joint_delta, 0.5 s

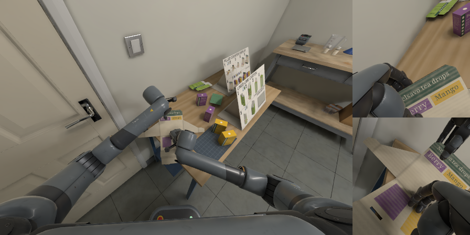R joints 19 31 -59 112 3 -70 55, 478 -14 18, 0 0 -100, 96 28 0, 65, tips 16 6 124, 27 88 125, 6 87 124, -16 90 121. L joints 38 22 -41 94 24 -85 60, 613 41 116, -16 -16 -97, -98 -10 18, 38, tips 17 -23 123, 26 -77 124, 6 -77 124, -15 -75 121. Torso joints 687. Base. Camera 126 -4 640, 66 -3 -75, -4 -100 0

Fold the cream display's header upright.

R496498494484494509504503t501499500i500501500m500503501r500500500 L364535564665479579540467t502479495i499514498m500506499r500501500 B500500500
